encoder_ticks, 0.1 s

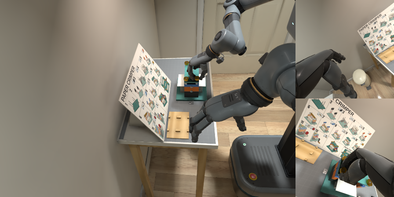R joints 47 43 -74 122 20 -93 101, 495 -42 945, 0 2 -100, 97 -25 -1, 17, tips 17 30 123, 25 64 125, 6 63 125, -14 42 56. L joints -25 88 38 105 -92 67 -172, 479 427 1158, 0 0 -100, -100 -1 0, 96, tips 17 13 122, 29 -106 123, 6 -107 125, -18 -107 121. Torso joints 728. Base. Camera 564 774 1609, 17 -70 -69, -99 -10 -14
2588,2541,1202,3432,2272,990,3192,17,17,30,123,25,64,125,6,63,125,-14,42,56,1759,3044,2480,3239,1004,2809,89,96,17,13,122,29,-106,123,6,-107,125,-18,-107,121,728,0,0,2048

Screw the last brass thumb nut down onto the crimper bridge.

2594,2514,1199,3416,2274,936,3242,3,18,42,120,25,57,123,6,58,123,-13,42,56,1759,3044,2480,3241,1003,2809,91,96,17,13,122,29,-106,123,6,-107,125,-18,-107,121,728,0,0,2048
